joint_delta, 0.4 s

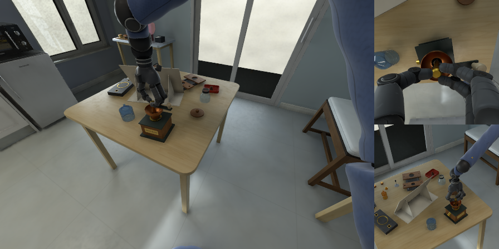R joints 133 2 -122 100 -53 37 -46, 698 144 182, 0 0 -100, -60 -80 0, 12, tips 0 -20 158, 15 15 161, -15 14 161. Torso joints 453. Base. Camera 139 -4 554, 74 -2 -68, -3 -100 0

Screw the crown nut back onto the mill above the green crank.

R453522561488413471936488t500507497i500493497m500493497
